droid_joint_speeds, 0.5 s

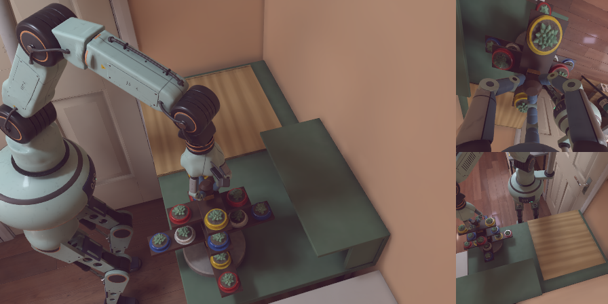R joints 34 24 78 4 72 148, 454 -297 305, 1 0 -100, -100 5 -1, 25, tips 0 -21 146, 18 10 146, -17 10 145. Torso joints 292. Base. Camera 473 -900 1130, 4 65 -76, 99 -11 -4

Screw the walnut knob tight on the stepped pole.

[0.00, 0.00, 0.00, 0.00, 0.00, 0.44, 0.76, 0.000, -0.055, 0.025, 0.065, 0.040, 0.040, -0.062, 0.037, 0.037, 0.000, 0.000, 0.000, 0.000]
